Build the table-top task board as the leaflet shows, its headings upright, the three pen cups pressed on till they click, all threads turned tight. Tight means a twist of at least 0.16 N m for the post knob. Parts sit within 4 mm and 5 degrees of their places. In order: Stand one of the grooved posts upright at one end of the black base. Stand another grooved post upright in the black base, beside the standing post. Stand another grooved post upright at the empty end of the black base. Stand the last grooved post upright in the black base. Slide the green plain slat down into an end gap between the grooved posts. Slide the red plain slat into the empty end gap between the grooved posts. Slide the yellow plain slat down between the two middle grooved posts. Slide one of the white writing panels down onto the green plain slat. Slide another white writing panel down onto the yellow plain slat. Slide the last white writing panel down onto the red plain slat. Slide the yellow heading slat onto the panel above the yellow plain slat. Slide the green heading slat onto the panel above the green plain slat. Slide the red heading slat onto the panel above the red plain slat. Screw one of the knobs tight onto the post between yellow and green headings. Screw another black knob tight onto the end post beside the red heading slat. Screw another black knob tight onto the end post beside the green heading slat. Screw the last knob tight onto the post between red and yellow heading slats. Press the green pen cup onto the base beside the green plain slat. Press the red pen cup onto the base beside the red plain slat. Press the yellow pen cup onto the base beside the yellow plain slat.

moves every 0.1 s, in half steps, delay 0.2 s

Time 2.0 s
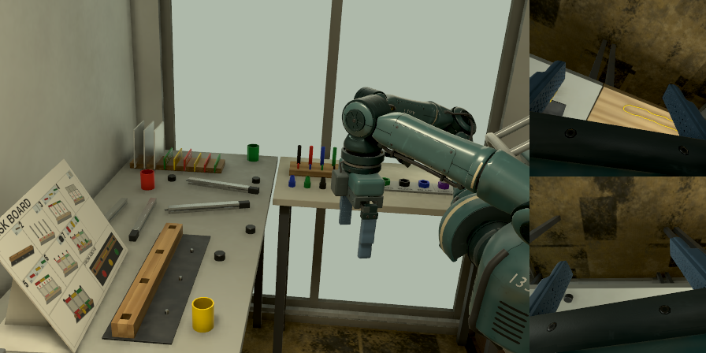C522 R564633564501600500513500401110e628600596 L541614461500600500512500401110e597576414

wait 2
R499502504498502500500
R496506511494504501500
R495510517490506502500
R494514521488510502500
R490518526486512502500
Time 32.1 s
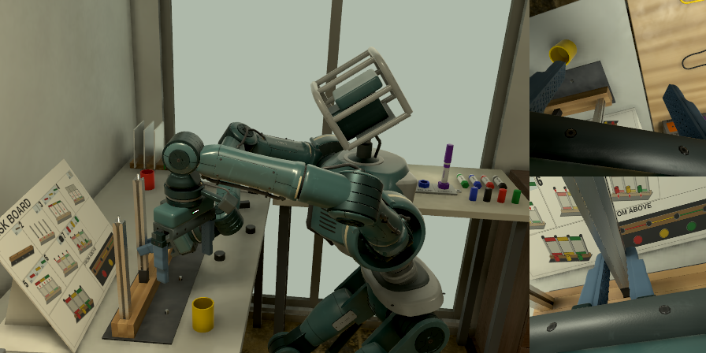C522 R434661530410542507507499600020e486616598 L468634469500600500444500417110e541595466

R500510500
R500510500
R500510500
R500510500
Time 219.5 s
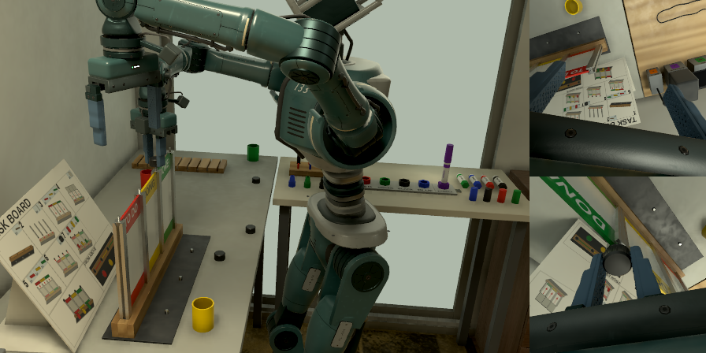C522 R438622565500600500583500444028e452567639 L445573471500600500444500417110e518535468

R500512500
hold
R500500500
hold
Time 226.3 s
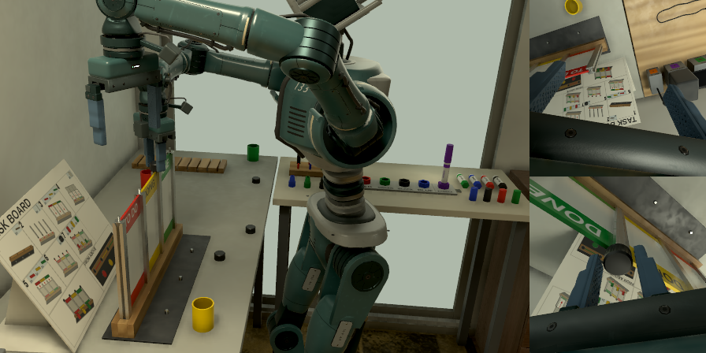C522 R438624565500600500576500435036e451568639 L445573471500600500444500417110e518534468

R500500500500608500500e504484501
R500500500500616500500
R500500500500616500500
R498500500498616502500
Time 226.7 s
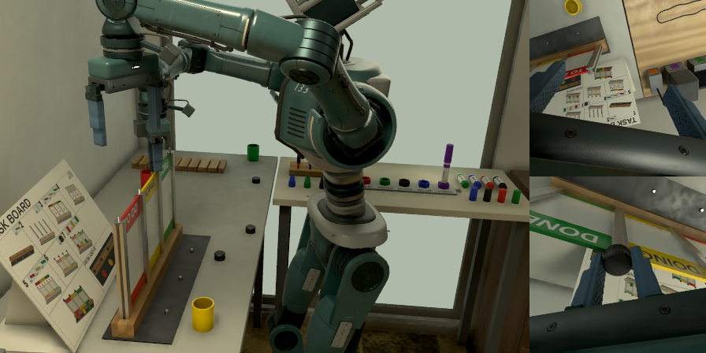C522 R438624565500600501536501407029e452567639 L445573470500600500444500417110e518535468

R500500500498616502500
R500500500500618500500
R500500498500616500500
R500500498500616502500e504482497
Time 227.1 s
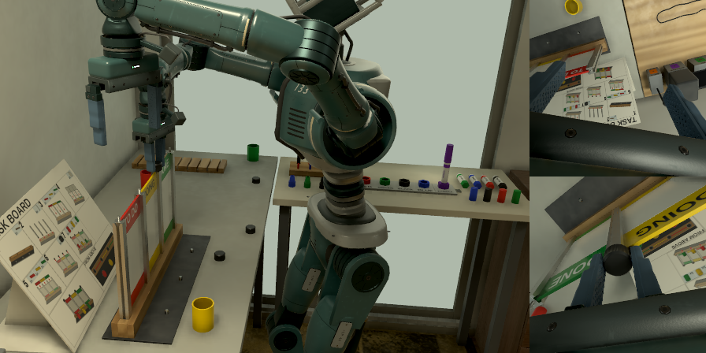C522 R438624565500600501450501413029e452565639 L445573471500600500444500417110e518535468

R500500500498616502500
R500500500498616502500
R498500500498618502500e506480497
R498500498500616502500
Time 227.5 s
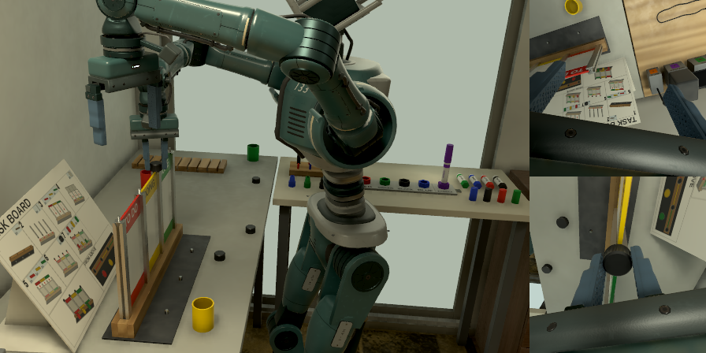C522 R438624565500600501401500483029e453561638 L445573471500600500444500417110e518535468

R498500498500616502500
R500500500500616502500
R500500500500616502500e509474494
R500500500500616502500
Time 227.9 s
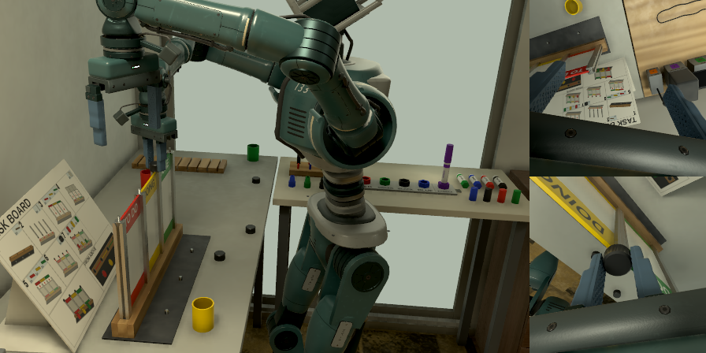C522 R438624565500600501425500566029e454558637 L445573470500600500444500417110e518535468

R500500500500616502500
R500500500500616502500
R500500500500616500500
R500500500500616500500
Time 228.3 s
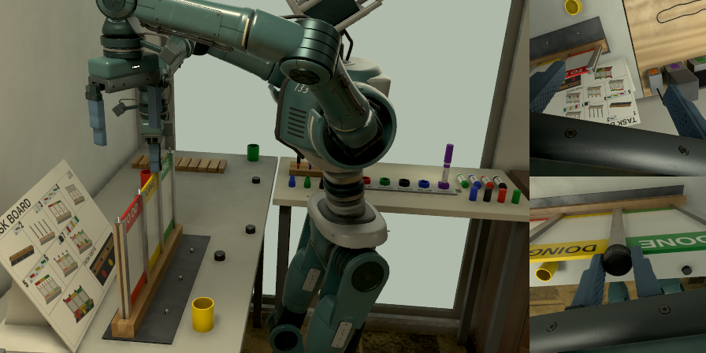C522 R438624565500600501504499600029e456553636 L445573470500600500444500417110e518535468

R500500500500616500500
R500500500500616500500e514472485
R500500498500618500500
R500500498500608500500
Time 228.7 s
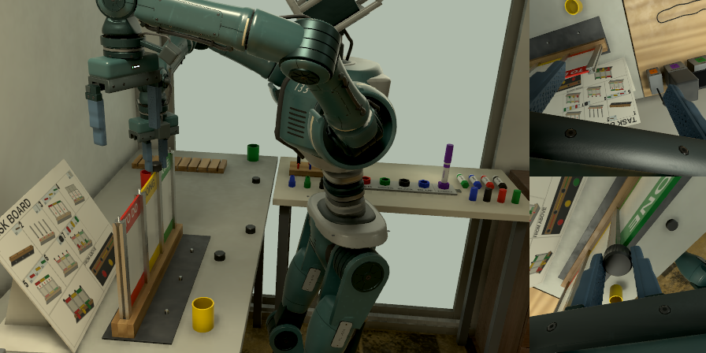C522 R438625565500600501580499560029e458549634 L445573471500600500444500417110e518535468

R500500500500566500500
R500500500500522500500
hold
hold
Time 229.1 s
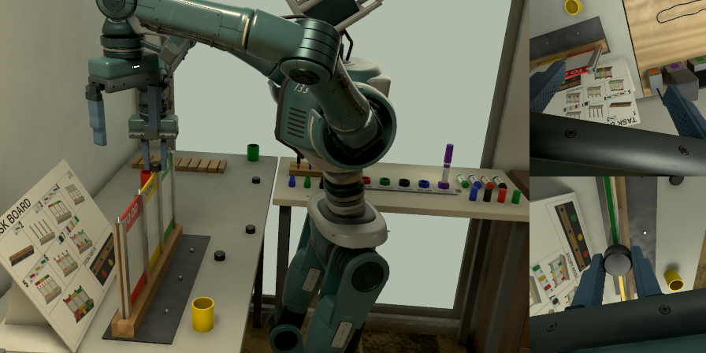C522 R438625565500600501600500502029e460543632 L445573470500600500444500417110e518535468

R500500500500452500510
R500500500500402500507
R500500500500386500500
R498500500500384500500
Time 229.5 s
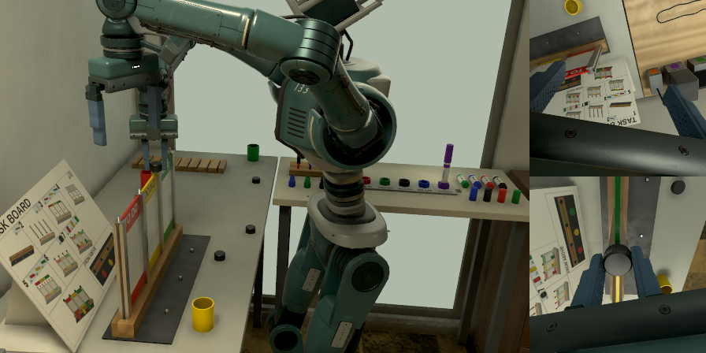C522 R438624565500600501596500527034e460544632 L445573470500600500444500417110e518535468

R498500500500384500500
R500500500500384500500
R500500502500384500500e491520508
R500500502500384500500
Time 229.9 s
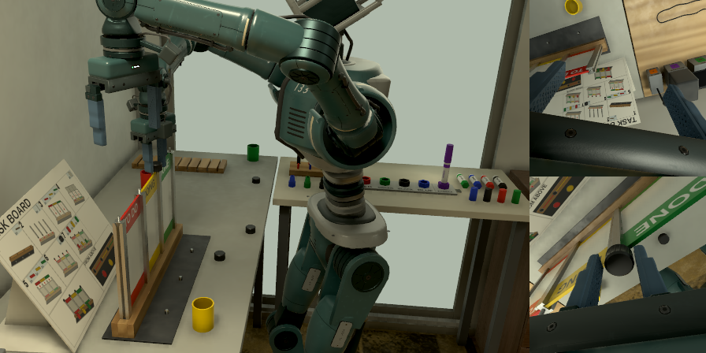C522 R438624565500600501541499591036e457550635 L445573471500600500444500417110e518535468

R500500500500384500500
R500502500502384500500
R500502500502384500500e494516503
R500500500500384500500
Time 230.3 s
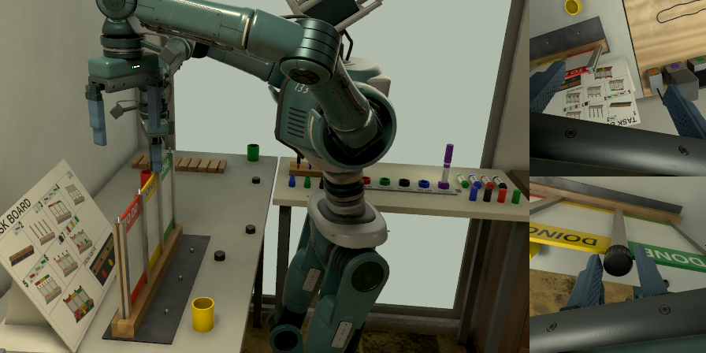C522 R438624565500600501455499589036e455555637 L445573471500600500444500417110e518535468

R500500500500384500500
R500500500500384498500
R500500500500384498500
R500500500500384500500e498508502
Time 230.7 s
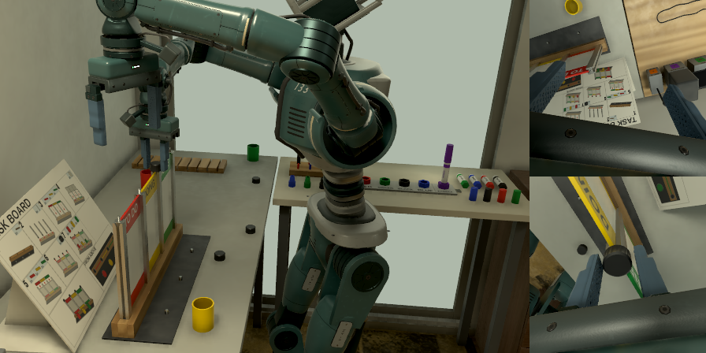C522 R438624565499600501402499521036e453559638 L445573471500600500444500417110e518535468

R500500500500384500500
R500500500500384500500
R500500500500386500500
R500500500500384500500
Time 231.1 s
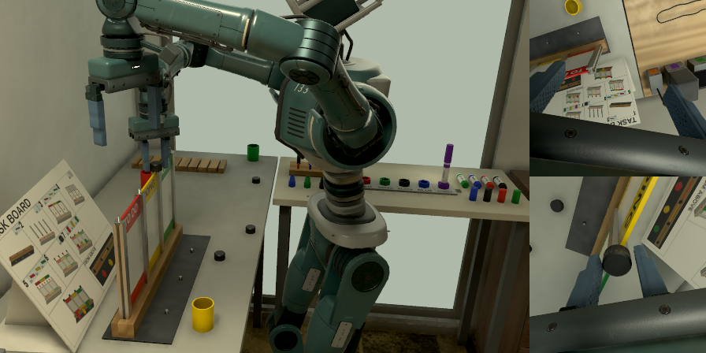C522 R438624565500600501422500438036e453562638 L445573470500600500444500417110e518535468

R500500500502384500500
R500502500502384500500e498510498
R500500500500384500500
R500500502500384498500
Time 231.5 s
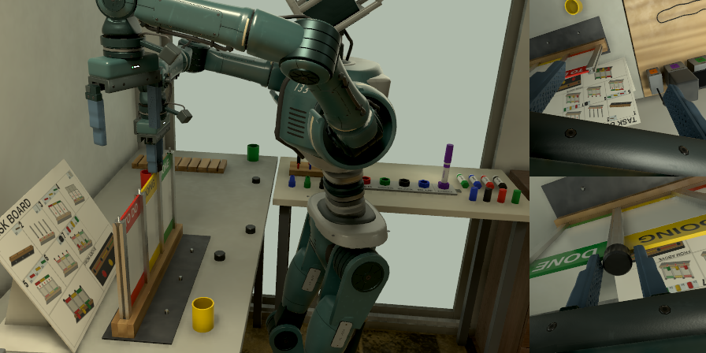C522 R438624565500600501498501400036e452566639 L445573471500600500444500417110e518535468

R500500500500384498500
R498500498500400500489
R500500500500482502500e502492498
R502500500500570500500
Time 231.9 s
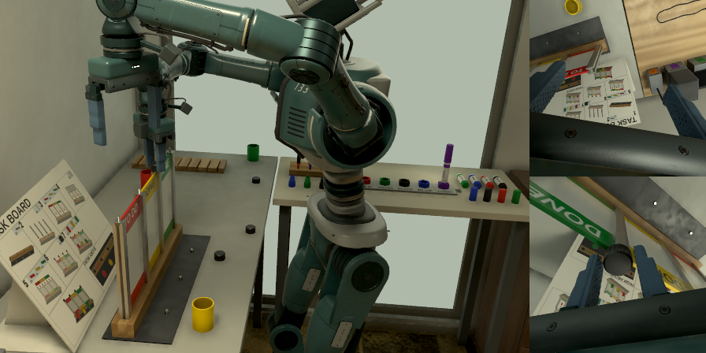C522 R438624565500600500576500435036e451569639 L445573471500600500444500417110e518535468

R500500500500610500500
R500500500500616500500
R500500500500616500500
R500500500500616500500
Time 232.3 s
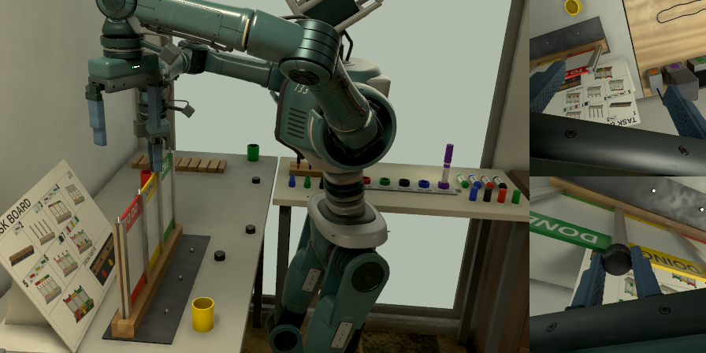C522 R438625565500600501536501407029e452567639 L445573471500600500444500417110e518535468

R500500500500616500500e502486500
R500500500500616502500
R500500500500616502500
R500500500498616502500e504484499
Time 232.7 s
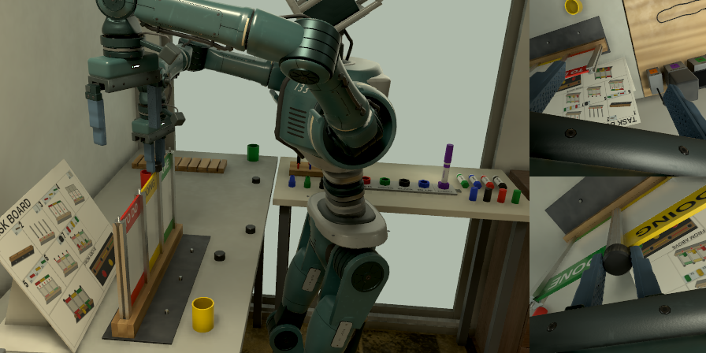C522 R438625565500600501450501413029e452565639 L445573471500600500444500417110e518535468

R498500498498616502500
R498500498500616502500
R500500500500616502500
R500500500500616502500e508476497
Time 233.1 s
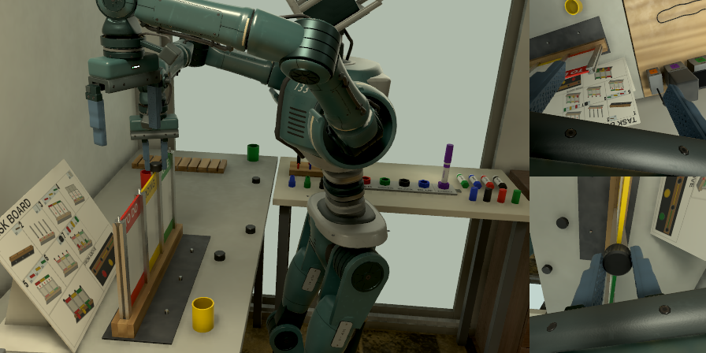C522 R438625565500600501401500484029e453562638 L445573471500600500444500417110e518535468

R500500500500616502500
R498500500500616502500
R498500500500616502500
R498500500500616502500
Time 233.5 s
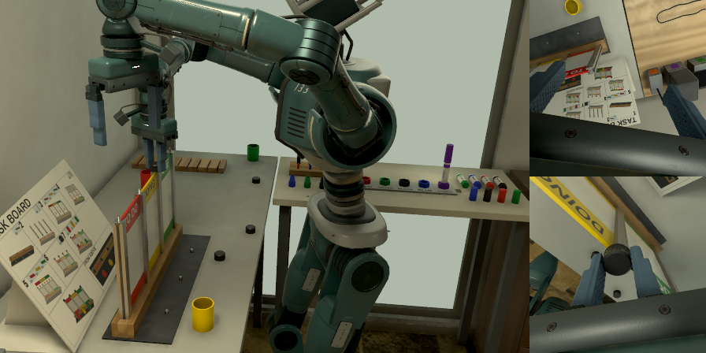C522 R438625565500600501425499566029e454558637 L445573470500600500444500417110e518535468

R500500500500616502500
R500500500500618502500e509476492
R500500500500616500500
R500500498500616500500
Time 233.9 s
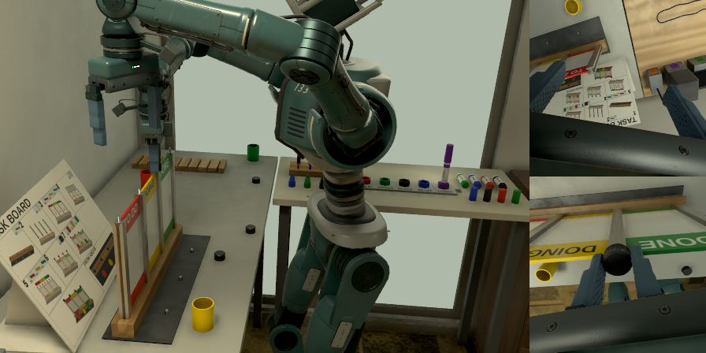C522 R438625565500600501504499600029e455554636 L445573471500600500444500417110e518535468

R500500498500616500500
R500500500500616500500e514470489
R500500500498616500500
R502500500500608500500
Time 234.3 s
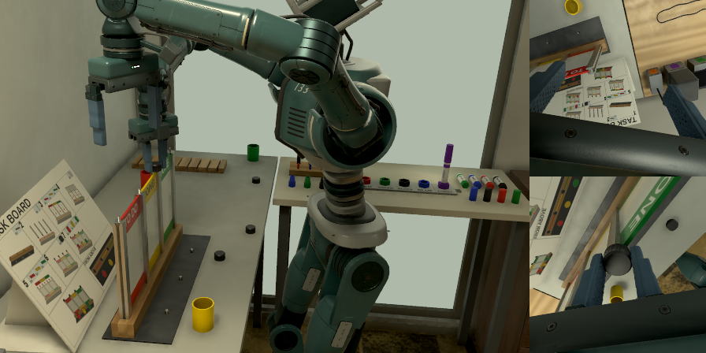C522 R438625565500600501580499560029e457549634 L445573471500600500444500417110e518535468

R500500500500566500500
R500500500500524500500
hold
hold
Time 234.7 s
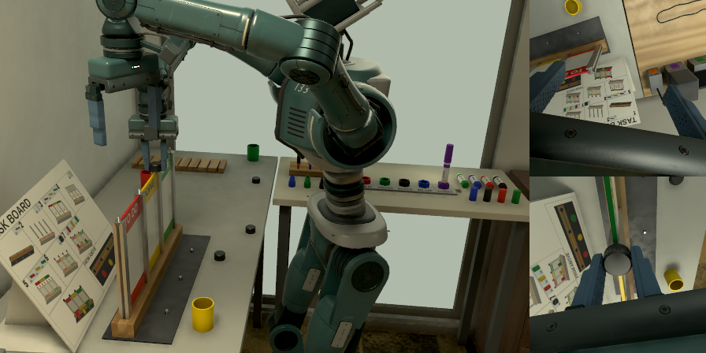C522 R438625565500600501600500501029e460544632 L445573470500600500444500417110e518535468

R500500500500450500510
R500500500500400500507
R500500500500384500500
R500500500500384500500
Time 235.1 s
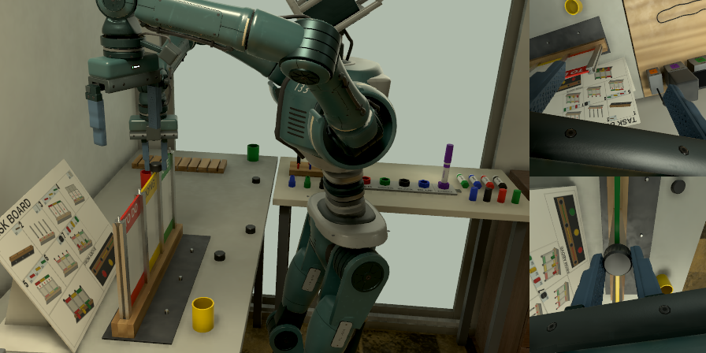C522 R438625565500600501596499527034e459545633 L445573470500600500444500417110e518535468

R500500500500384500500
R500500500500384500500
R498500500500384500500
R498500502500384500500e493518505
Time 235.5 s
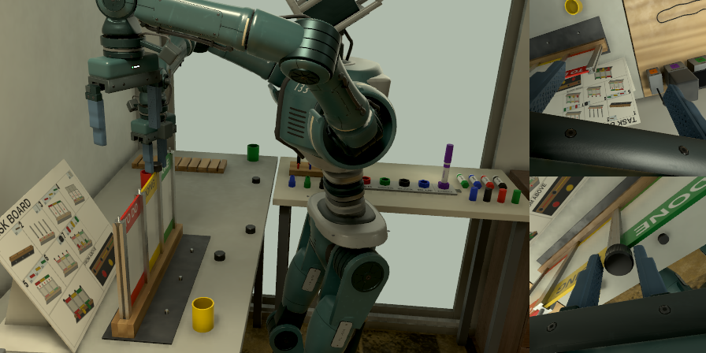C522 R438625565500600501540499592036e456551635 L445573470500600500444500417110e518535468

R500500502500384500500
R502500500500384500500
R500502500500384500500
R500500500500384500500
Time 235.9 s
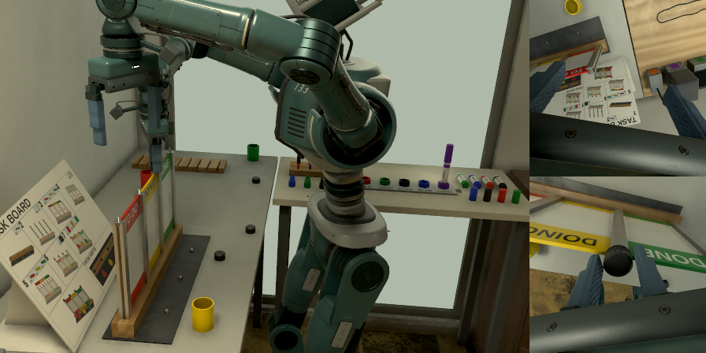C522 R438625565500600501454499589036e455556637 L445573471500600500444500417110e518535468

R500500500500384500500e496512501
R500500500502384500500
R500500500500384500500
R500500500500384500500
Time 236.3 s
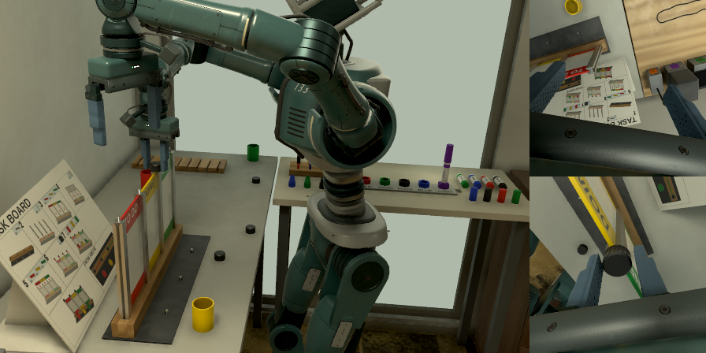C522 R438625565500600501402500521036e453560638 L445573471500600500444500417110e518535468

R498500500500384500500
R500500500500384500500
R500502500500384500500e498508500
R500500500502384500500
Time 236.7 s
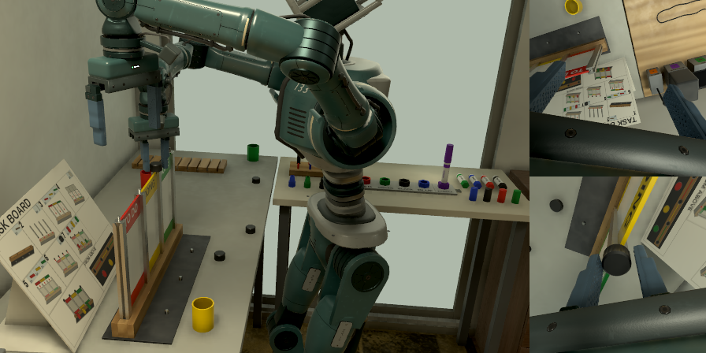C522 R438625565499600500422500438036e452563639 L445573471500600500444500417110e518535468

R500500500502384500500
R500500500500384498500
R500500500500384498500
R500500500500384500500
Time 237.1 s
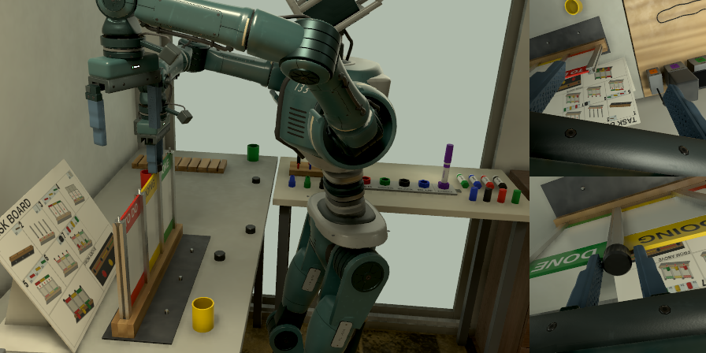C522 R438625565500600501499501400036e452566639 L445573470500600500444500417110e518535468

R500500500500384500500e500504498
R500500500500400500489
R500500500500482500500
R500500500500570500500
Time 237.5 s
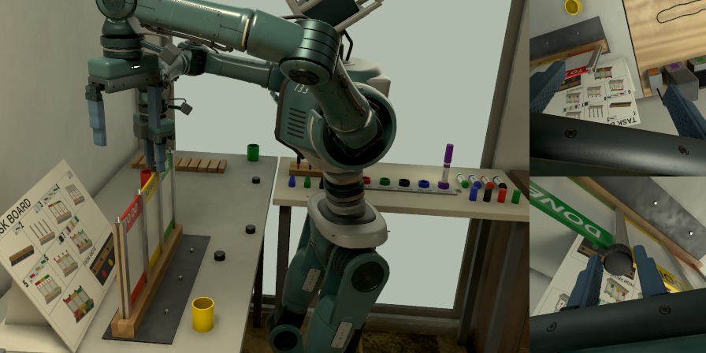C522 R438625565500600500576500435036e451568639 L445573470500600500444500417110e518535468

R500500500500608502500
R500500500500614500500
R500500500500616500500
R500500500500618500500e504480497
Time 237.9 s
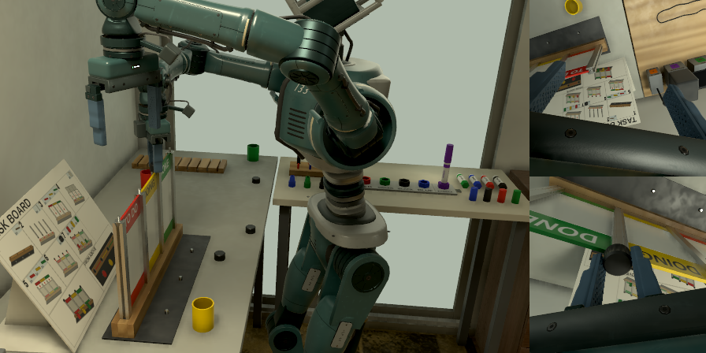C522 R438625565500600500537500407029e452568639 L445573471500600500444500417110e518535468

R500500500500616500500
R500500500500616500500
R500500500500616500500
R500500500500616500500
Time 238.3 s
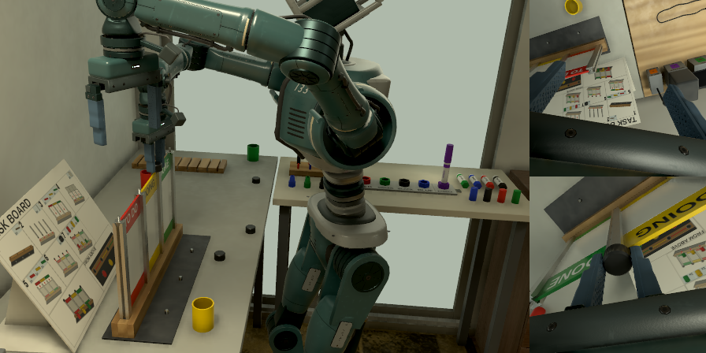C522 R438625565500600501451501413029e452565639 L445573471500600500444500417110e518535468

R500500500500616502500
R500500498500616502500
R500500498500616500500e506478497
R498500500500616502500
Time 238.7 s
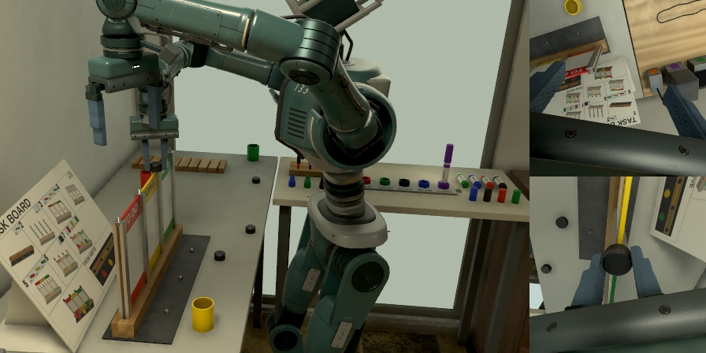C522 R438625565500600501401500483029e453562638 L445573471500600500444500417110e518535468

R500500500500616502500
R500500500500616502500
R500500500500618502500
R498500500500616502500
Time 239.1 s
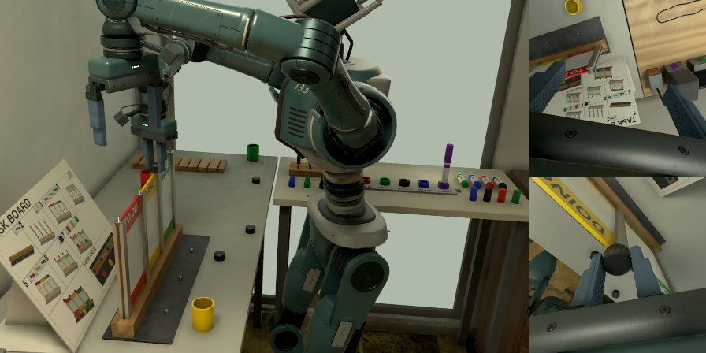C522 R438625565500600501424499565029e454558637 L445573471500600500444500417110e518535468

R498500500500616502500
R498500500500616502500e509476492
R500500500500616502500
R500500500500616502500
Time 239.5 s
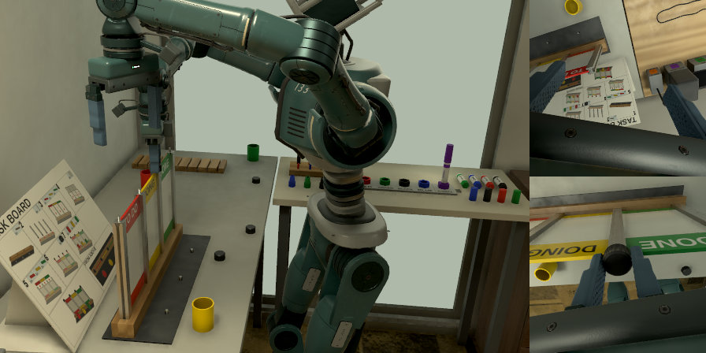C522 R438625565500600501503499600029e455555636 L445573470500600500444500417110e518535468

R500500500500616500500
R500500500500616500500e512472488
R500500498500616500500
R500500498500608500500
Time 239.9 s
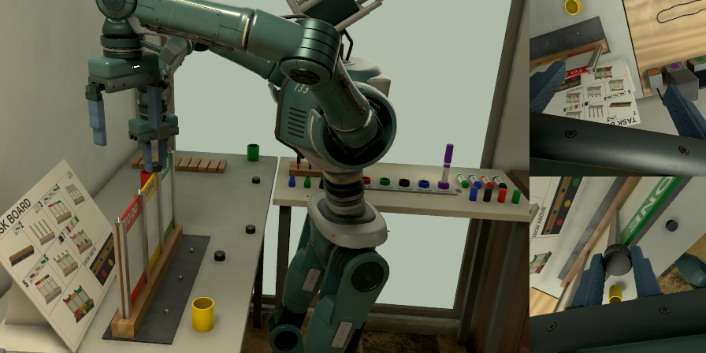C522 R438625565500600501579499561029e457550635 L445573471500600500444500417110e518535468

R500500500500568500500
R500500500
hold
R500500500500500500500
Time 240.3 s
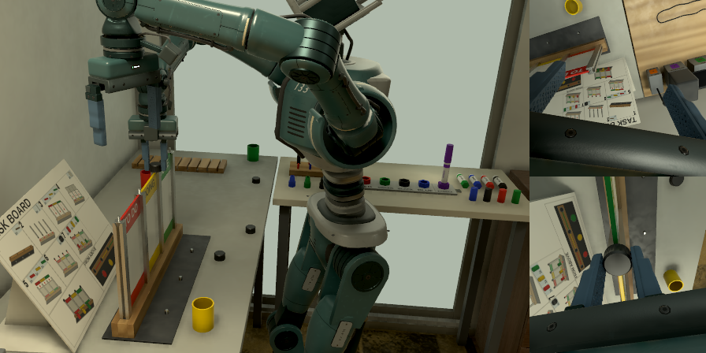C522 R438625565501600501600499502029e459545632 L445573470500600500444500417110e518535468

hold
R500500500500492500510
R500500500498452500507
R500500500500408500500
R500500500500388500500
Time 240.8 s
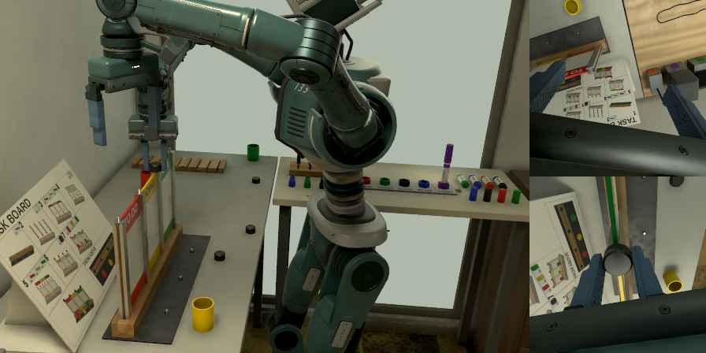C522 R438625565500600501600499510035e459545632 L445573470500600500444500417110e518535468

R500500500500384500500
R500500500500384500500
R500500500500384500500
R498500500500384500500
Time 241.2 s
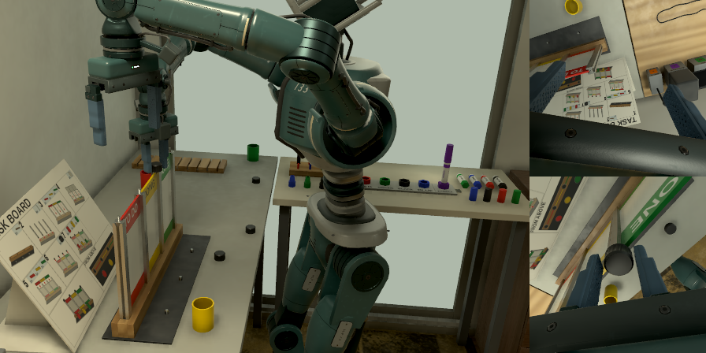C522 R438625565500600501559499581036e457550635 L445573471500600500444500417110e518535468

R500502500500384500500e495516505
R500500502500384500500
R500500500500384500500
R500500500500384500500
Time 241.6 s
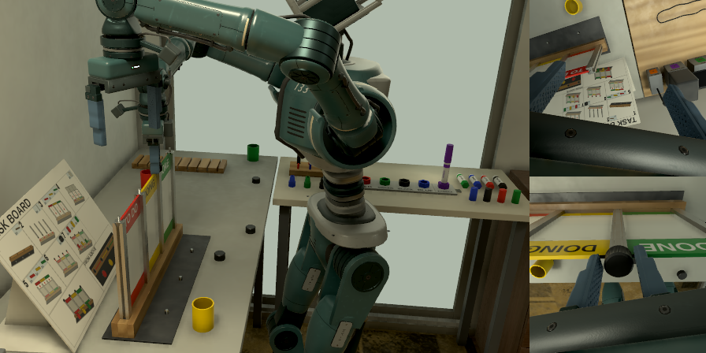C522 R438625565500600501475499597036e455555636 L445573470500600500444500417110e518535468

R500500500500382500500
R500500500502384500500
R500502500502384500500e496514501
R500500500500384498500
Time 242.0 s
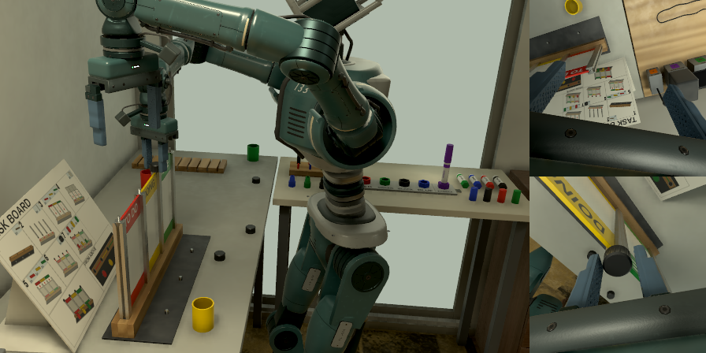C522 R438625565500600501409499541036e453559638 L445573471500600500444500417110e518535468

R500500500500384498500
R500500500500386500500
R500500500500384500500e498508502
R500500500500384500500
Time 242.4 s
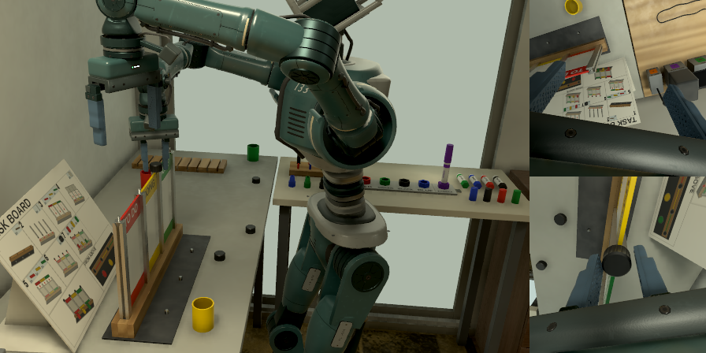C522 R438625565500600501410500456036e452563638 L445573471500600500444500417110e518535468

R500500500500400500489
R500500500500482500500
R500500500500568500500
R500500500500608500500
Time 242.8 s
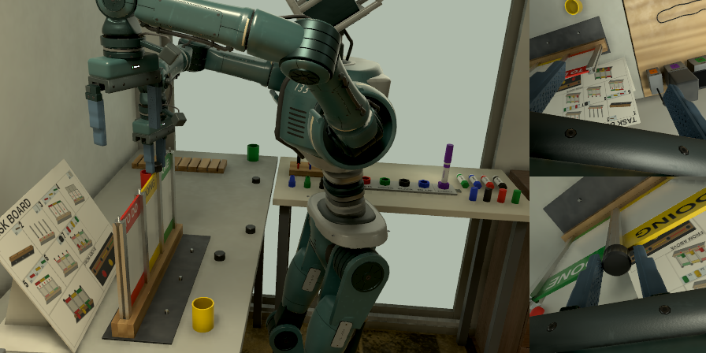C522 R438625565500600500463500407031e452565639 L445573471500600500444500417110e518535468

R500500500500616500500e504482497
R500500500500618500500
R500500500500616500500
R500500500500616500500
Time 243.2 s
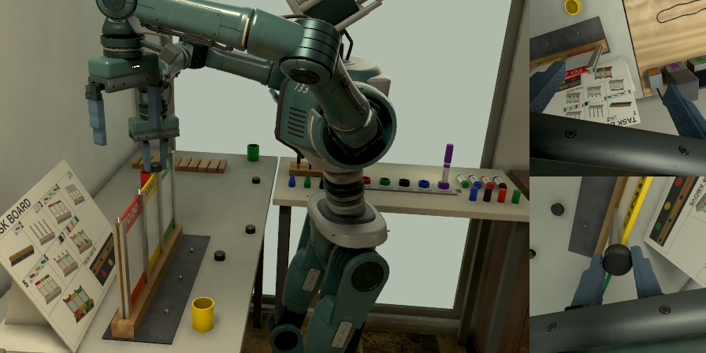C522 R438625565500600501407500462029e452563638 L445573471500600500444500417110e518535468

R500500500500616502500e506480497
R500500498500616502500
R500500498500616502500
R498500500500616502500
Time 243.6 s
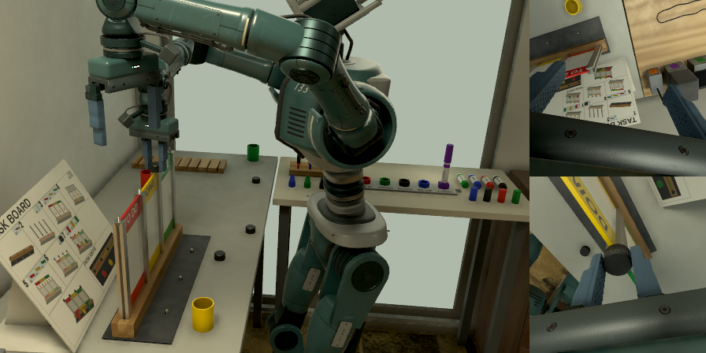C522 R438625565500600501412499548029e453560638 L445573471500600500444500417110e518535468

R498500500498616502500e508478497
R500500500498616502500
R500500500500616500500
R500500500500616500500
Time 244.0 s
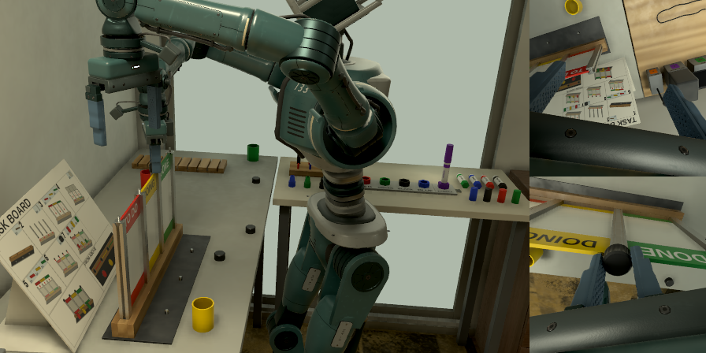C522 R438625565500600501481499598029e455556637 L445573470500600500444500417110e518535468

R500500500500490500500
hold
hold
hold
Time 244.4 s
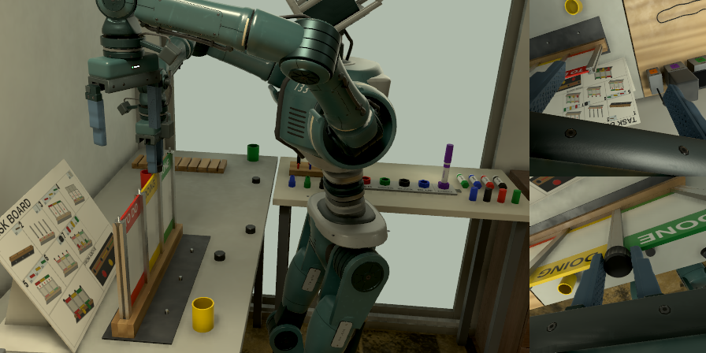C522 R438625565500600501511499599029e455554636 L445573471500600500444500417110e518535468

hold
R500500500500516500492
R500500500500528500500
R500500500500520500504
hold
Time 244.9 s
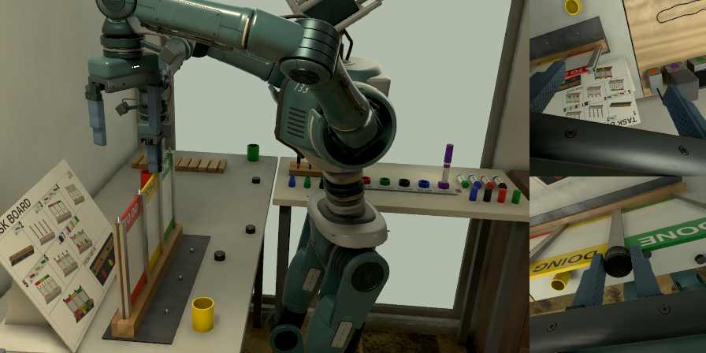C522 R438625565500600501514499599029e455554636 L445573471500600500444500417110e518535468

hold
hold
hold
R502500500500510500500
R502500500500516500500
